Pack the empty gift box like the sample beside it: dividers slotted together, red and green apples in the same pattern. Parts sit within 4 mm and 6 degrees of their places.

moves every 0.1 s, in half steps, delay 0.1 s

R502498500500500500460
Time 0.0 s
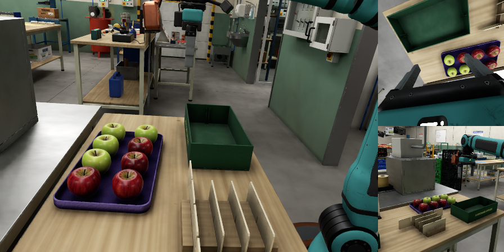C522 R503532439500600500499500400110

R503502488500496500460
R504506470500488500460
R507514446500478500460
R509520424500466500474
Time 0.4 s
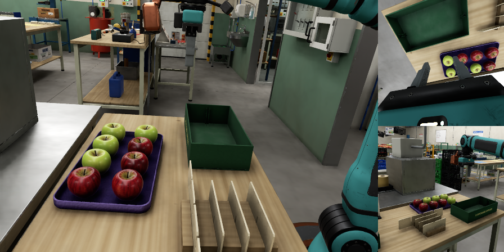C522 R503533437500600500503500400047

R510524408500458500500
R510528402500454500500
R510528404500452500500
R510528406498452500500
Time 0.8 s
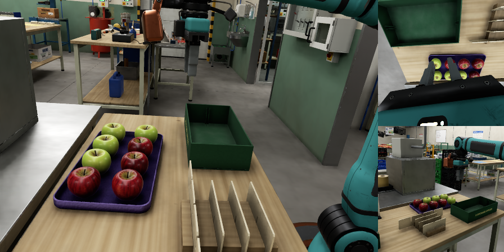C522 R504537423500600501525501403031

R510526408498450500500
R510524410498450500500
R510524412498450500500
R509524414498452502500
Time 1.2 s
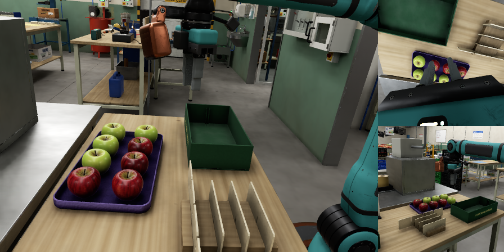C522 R505542408501600501551500414031

R509524416498452502500
R509524416498452500500
R509524416500450500500
R509524416500450500500
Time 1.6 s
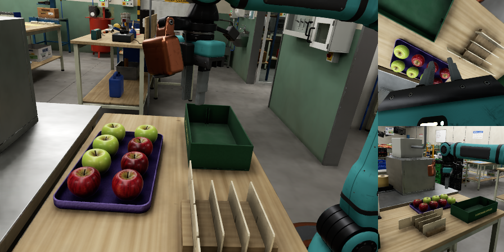C522 R506546395500600500572500431031

R509524416498450500500
R509524416498452500500
R509526414498452500500
R510530412500452500500
